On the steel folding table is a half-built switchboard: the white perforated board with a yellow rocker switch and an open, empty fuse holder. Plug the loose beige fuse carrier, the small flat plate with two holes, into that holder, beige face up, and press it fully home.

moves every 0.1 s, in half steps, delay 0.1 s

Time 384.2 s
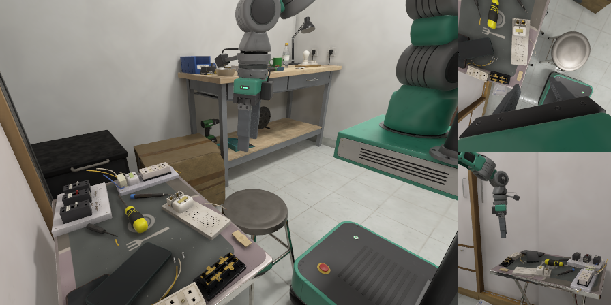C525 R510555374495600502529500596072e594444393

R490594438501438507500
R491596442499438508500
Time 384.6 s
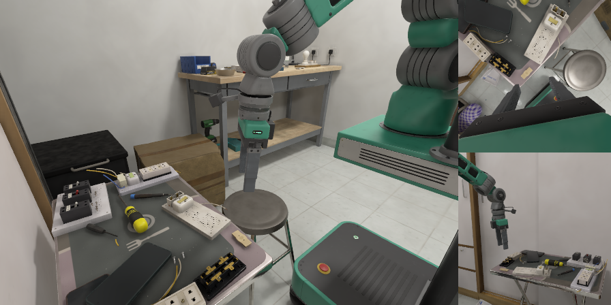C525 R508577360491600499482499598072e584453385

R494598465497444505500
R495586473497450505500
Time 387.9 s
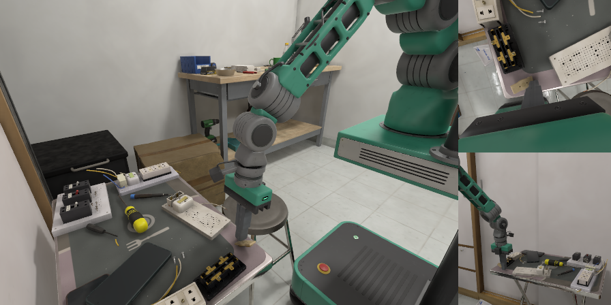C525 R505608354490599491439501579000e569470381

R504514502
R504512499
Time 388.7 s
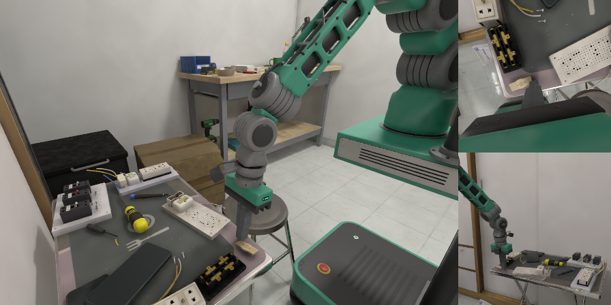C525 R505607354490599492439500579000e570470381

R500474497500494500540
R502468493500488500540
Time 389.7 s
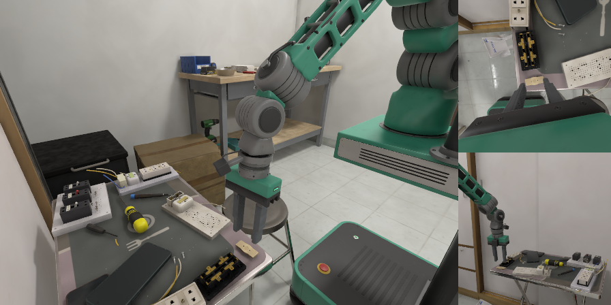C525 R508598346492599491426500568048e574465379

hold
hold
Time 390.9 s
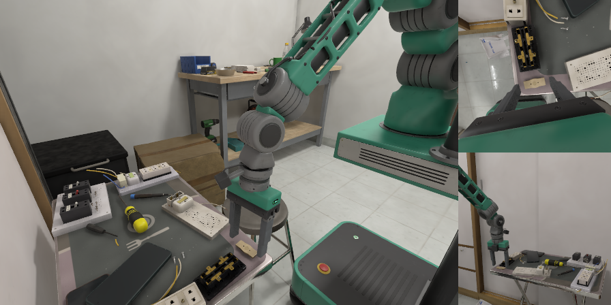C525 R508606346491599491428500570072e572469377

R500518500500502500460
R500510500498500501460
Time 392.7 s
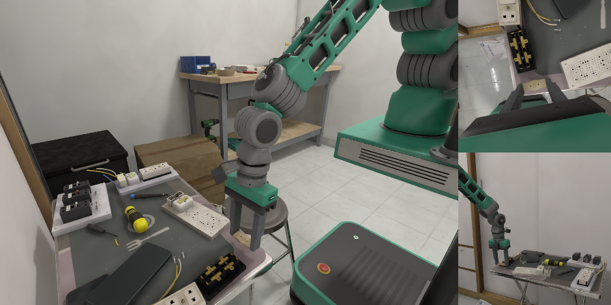C525 R505600349490599492436500577054e572467379

R436438554500558500500
R425450566502562499500
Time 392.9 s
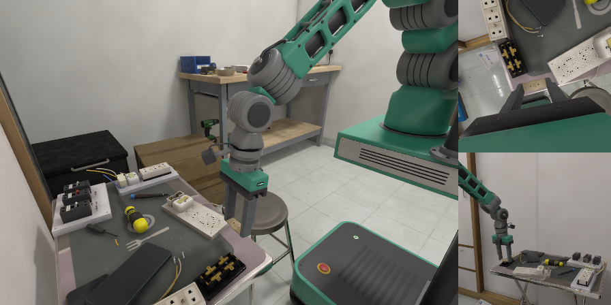C525 R501595353489599493448500586054e573465380

R420460570502562499500
R419470571500562500500
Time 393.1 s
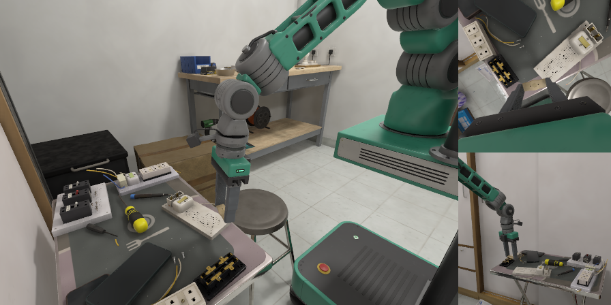C525 R491589361489599496473500596054e570466384

R416478574501564502500
R416486574501564502500
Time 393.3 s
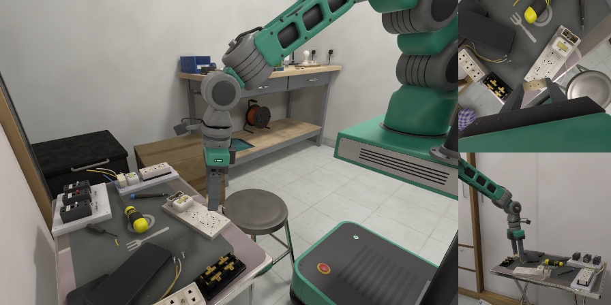C525 R485587366489599498489500599054e569467385

R416492574501562502500
R416498574501562502500
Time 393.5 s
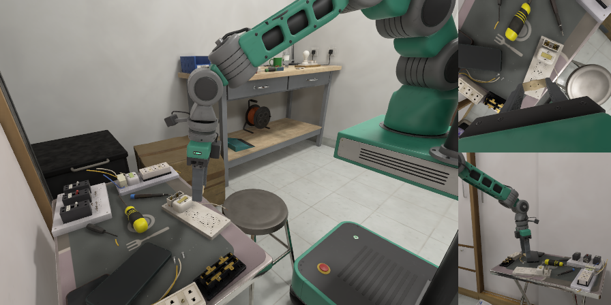C525 R476586374488599501511500599054e565471387

R417504573501560502500
R429510562500554500500
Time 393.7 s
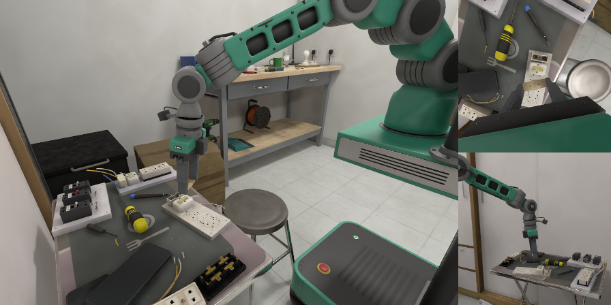C525 R468586381489599504532500595054e560478390

R440514553500546503500
R457518539500534503500
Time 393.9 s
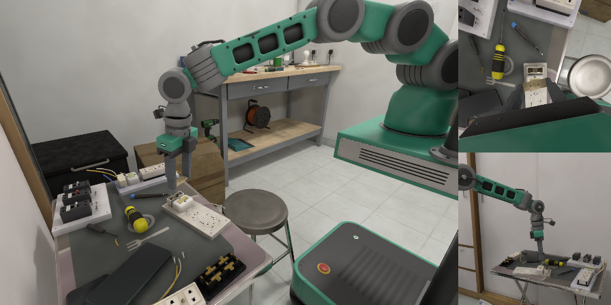C525 R461587387490599506549500587054e556486391

R471518525501524502500
R485516513501514502500
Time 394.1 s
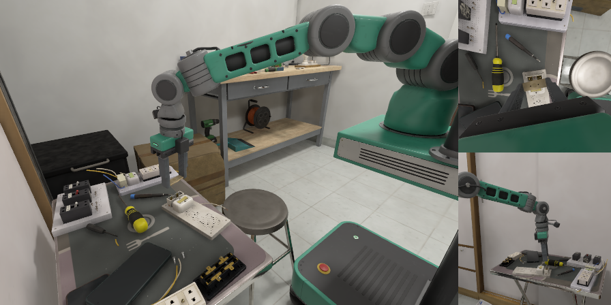C525 R457589391490599507558500581054e553494393

R494512505500508500500
hold
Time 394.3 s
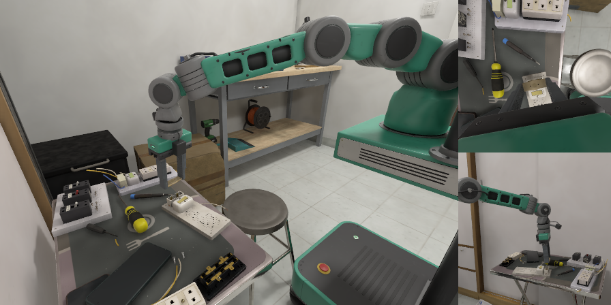C525 R456590392490599507562500579054e552498393

hold
R500500500
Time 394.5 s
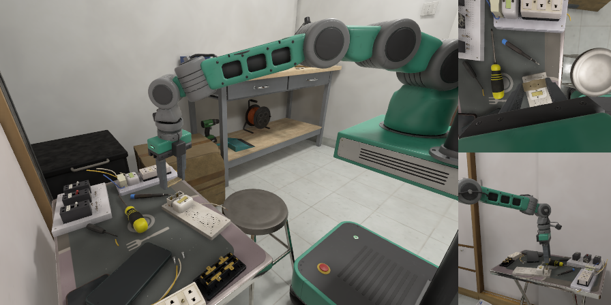C525 R456591392491599507562500578054e552499393

hold
hold
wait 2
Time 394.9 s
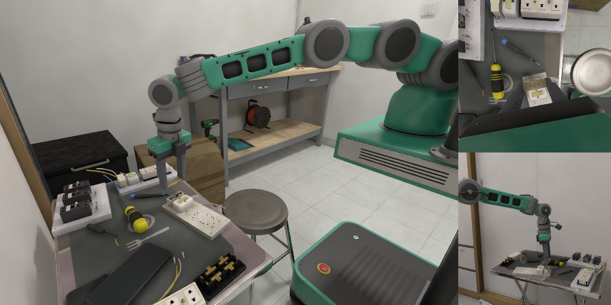C525 R456591392491599507562500578054e552500393

R503506497
R506514495
R508522494
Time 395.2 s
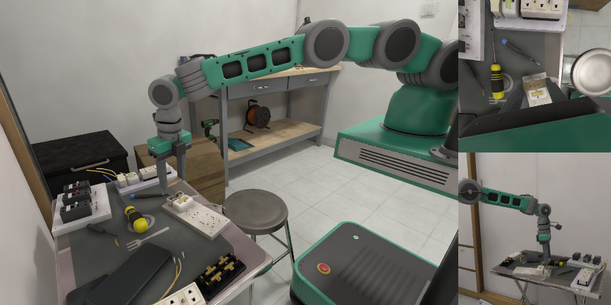C525 R456591392491599507562500578054e552500393

R505526493
R503528497
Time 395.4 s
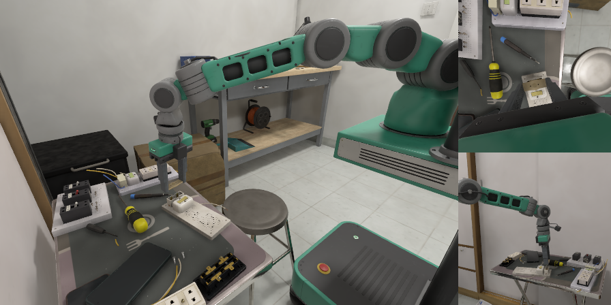C525 R457594391491599507562500578054e552500392

R502528499
R500524500
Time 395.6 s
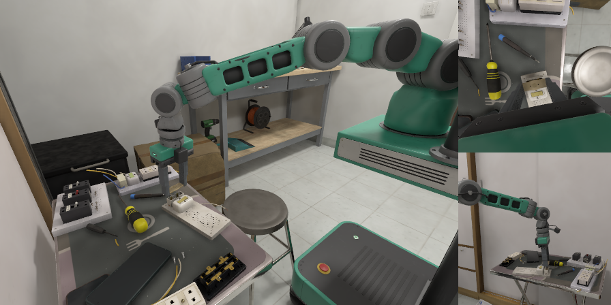C525 R457596391491599507562500578054e552501392

R500518500
R500512500
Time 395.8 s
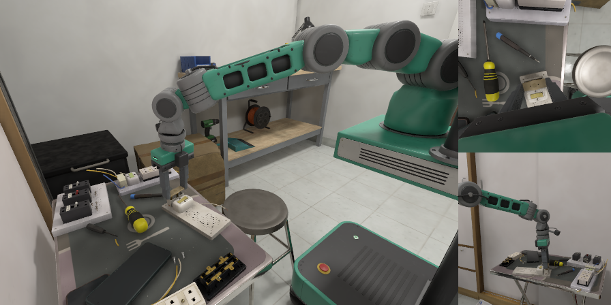C525 R457599391491599507562500578054e551503392

R500510500
R500508500
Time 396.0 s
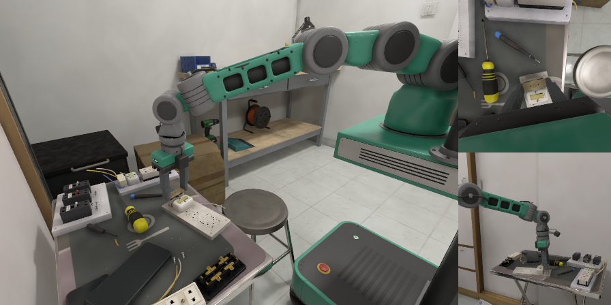C525 R457600391491599507562500578054e551503392

R500506500
hold
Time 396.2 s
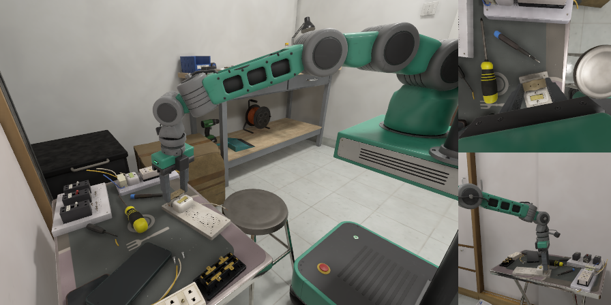C525 R457601391491599507562500578054e551504392

hold
hold
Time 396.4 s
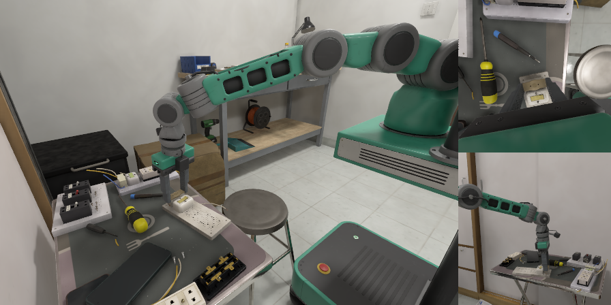C525 R457601391491599507562500578054e551504392

R500506500
R502512499
R503518500
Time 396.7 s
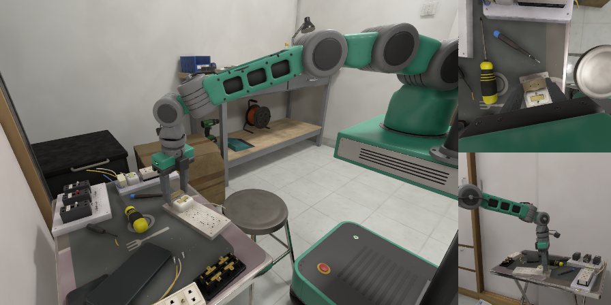C525 R457602391491599507562500578054e551505392

R504524499500500500500
R506530500
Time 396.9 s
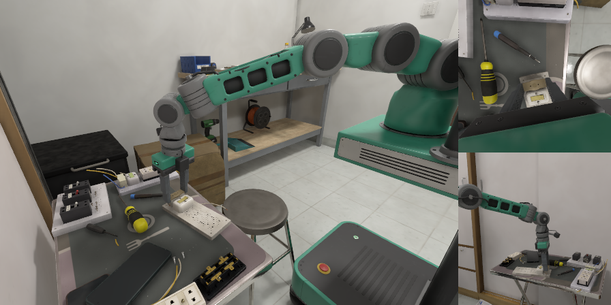C525 R457602391490599507562500578054e551505392

R507534499
R507536499
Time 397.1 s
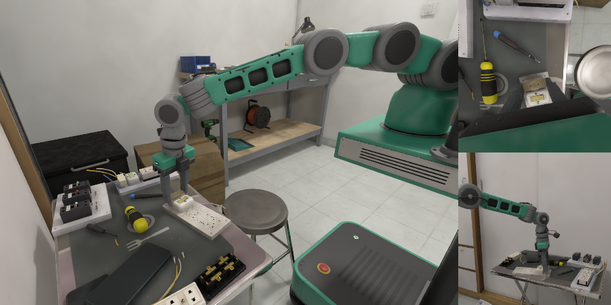C525 R457602391490599508563500578054e551504392

R507536499
hold
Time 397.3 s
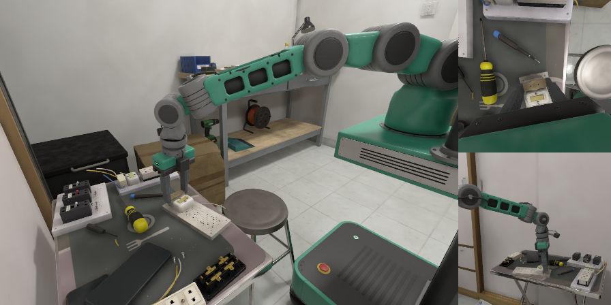C525 R457602391490599508563500578054e551505392

hold
R506528500
R504520499
R503510500
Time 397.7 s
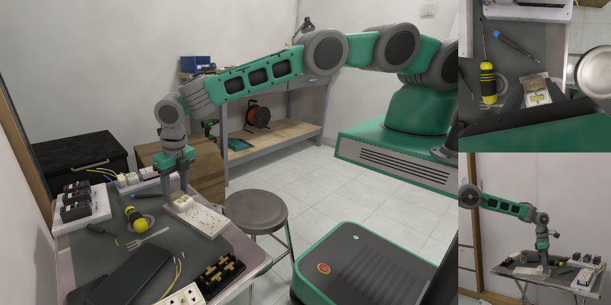C525 R457602391490599507562500578054e551504392

R502502499
R500498500
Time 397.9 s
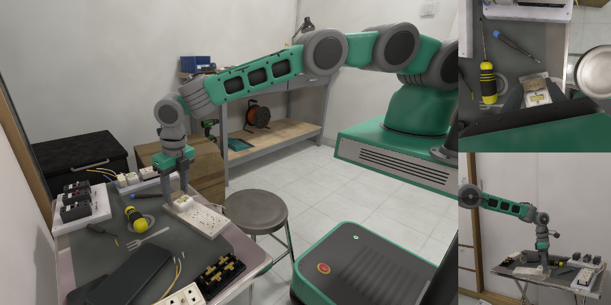C525 R457602391490599507562500578054e551504392

R500496500
hold
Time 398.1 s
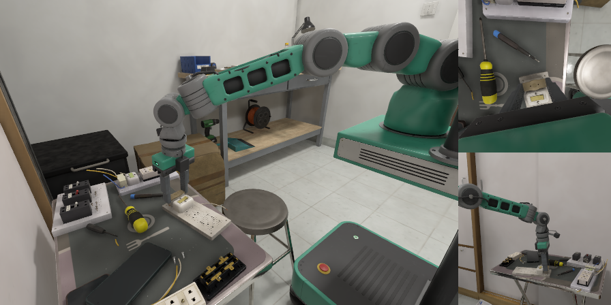C525 R457602391491599507562500578054e551504392

R500496500
hold
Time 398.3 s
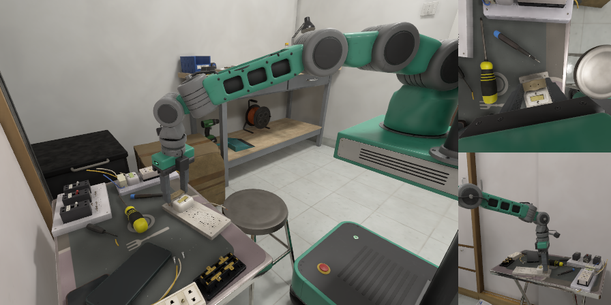C525 R457601391491599507562500578054e551504392

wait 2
R500502500
R500504500500500500512
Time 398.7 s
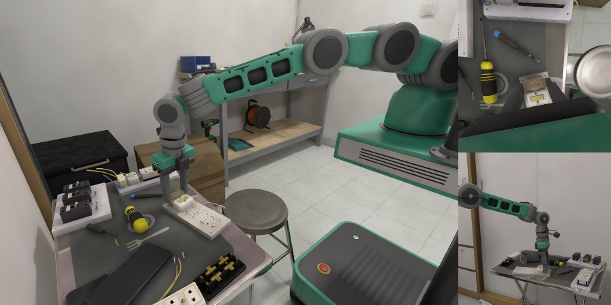C525 R457601391490599507562500578054e551504392

hold
hold
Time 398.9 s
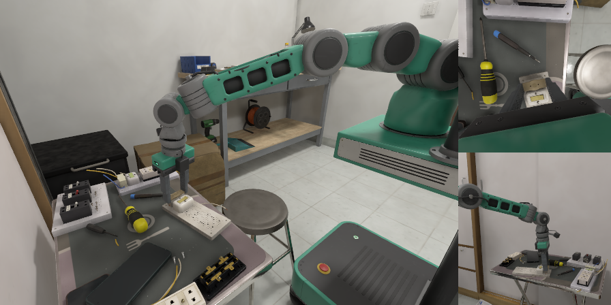C525 R457602391491599507562500578054e551504392

hold
hold
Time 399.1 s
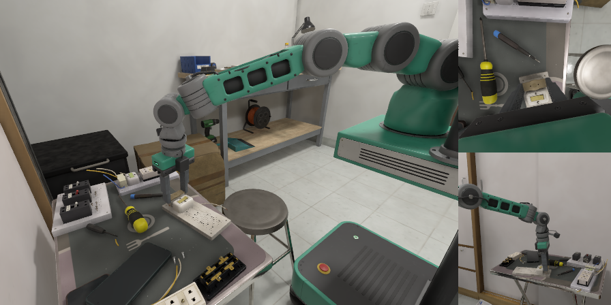C525 R457602391490599507562500578058e551504392

hold
R500498500500500500505
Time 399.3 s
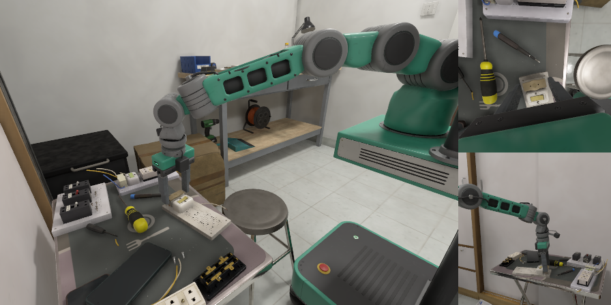C525 R457602391490599507562500578066e551504392

R500488500
R500472500500500500539
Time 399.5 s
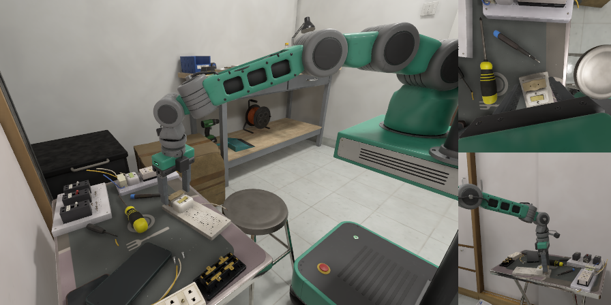C525 R457602391491599507562500578071e551504392

R503450500
R508432501
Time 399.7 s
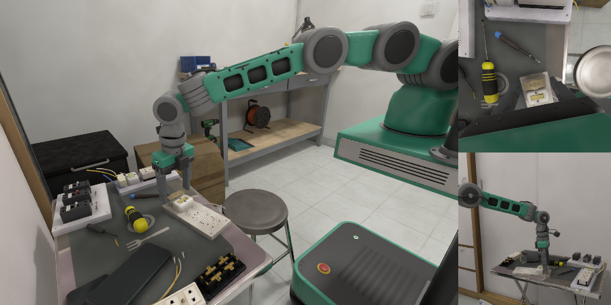C525 R457599391490599507562500578079e551502392

R514420501
R520420502
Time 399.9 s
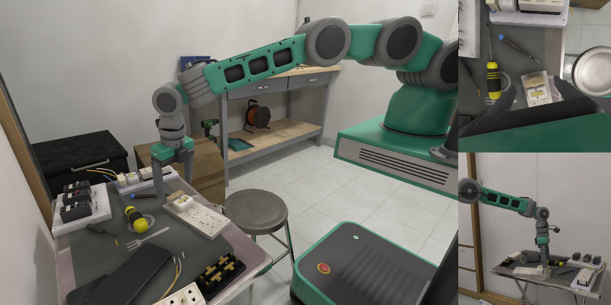C525 R457593391490599507562500578097e552497392

R523432502
R524450501
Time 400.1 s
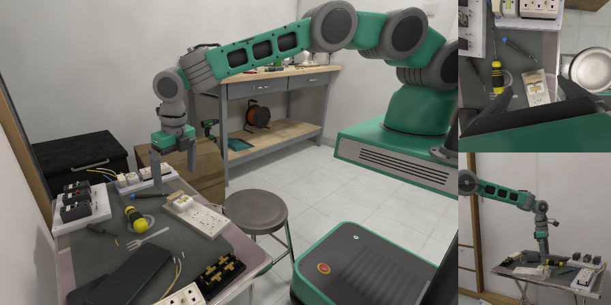C525 R460583391490599507562500578110e555486393

R520468502
R514482501
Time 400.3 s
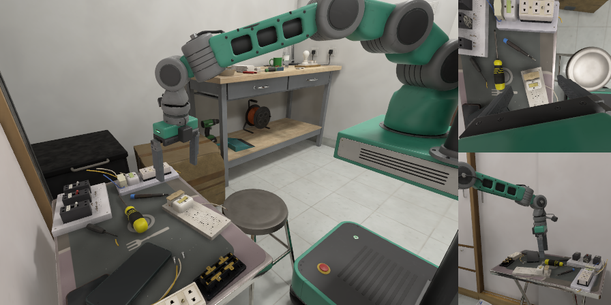C525 R462579391490599507562500578110e557482393

R507492502
hold
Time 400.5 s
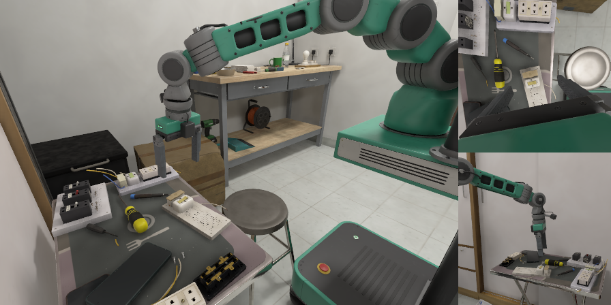C525 R463577391490599507562500578110e558481393

hold
R500500500
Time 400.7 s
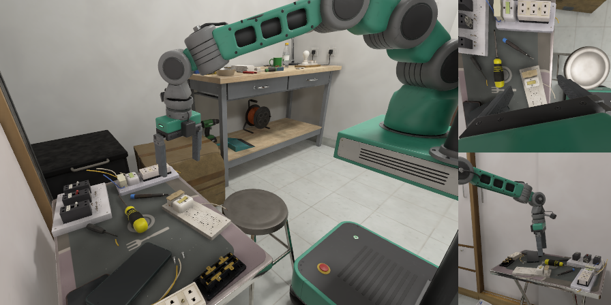C525 R463577391490599507562500578110e558481393

hold
hold
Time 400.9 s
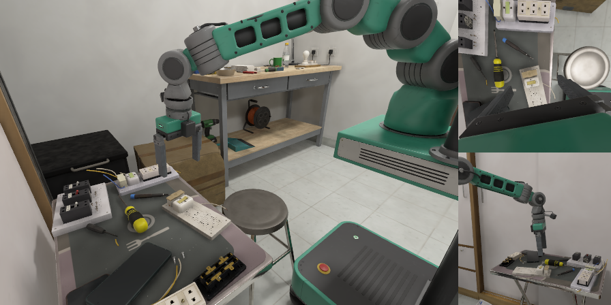C525 R463577391491599507562500578110e558481393

hold
hold
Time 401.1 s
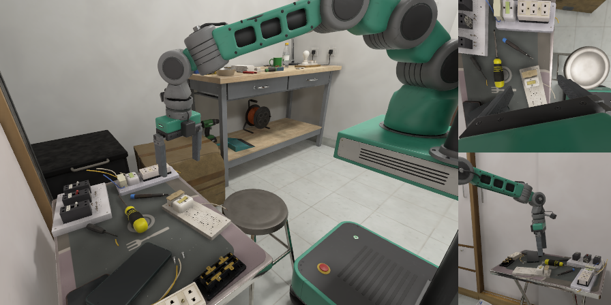C525 R463577391491599507562500578110e558481393

hold
hold
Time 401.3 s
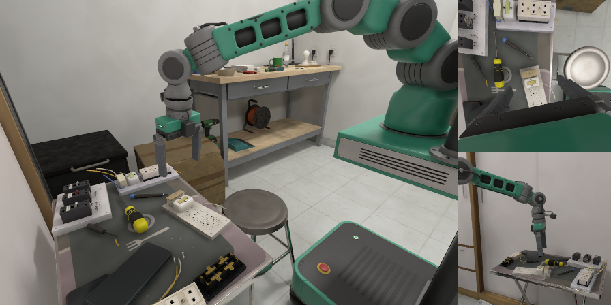C525 R463577391491599507562500578110e558481393

done
